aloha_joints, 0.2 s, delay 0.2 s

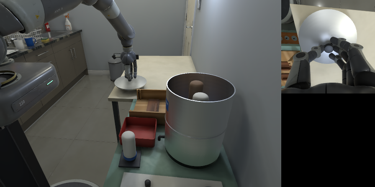R joints -60 66 16 66 -32 56 -27, 310 663 94, 0 6 -100, 0 100 6, 26, tips 0 -23 176, 30 14 176, 0 25 179, -30 14 176. Torso joints 837. Base. Camera 537 -372 547, -14 86 -49, 99 13 -4
[-1.051, 1.144, 0.275, 1.145, -0.560, 0.972, -0.470, 0.17, 0.000, -0.023, 0.176, 0.030, 0.014, 0.176, 0.000, 0.025, 0.179, -0.030, 0.014, 0.176, 0.837, 0.000, 0.000, 0.000]

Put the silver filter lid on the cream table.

[-1.052, 1.213, 0.268, 1.125, -0.555, 0.903, -0.448, 0.07, 0.000, -0.015, 0.173, 0.030, 0.015, 0.176, 0.000, 0.012, 0.175, -0.030, 0.015, 0.176, 0.837, 0.000, 0.000, 0.000]
